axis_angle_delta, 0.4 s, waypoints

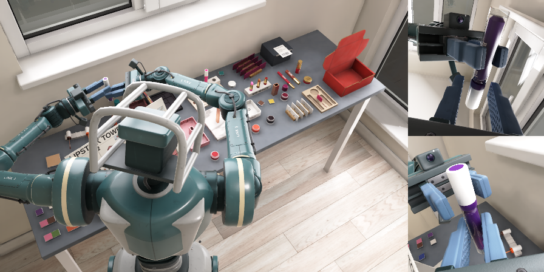R 520 212 335, -10 95 -29, 99 11 0, 15. L 515 218 376, 55 -82 18, 83 56 0, 31. Base. Camera -455 -97 1366, 60 -3 -80, -1 -100 2

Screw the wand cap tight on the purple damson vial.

right position: 0.0 0.0 0.0; gripper: 0.0
left position: -0.3 0.3 1.2; rotation: 0.83 0.55 -0.03 24.7
base: 0.0 0.0 0.0
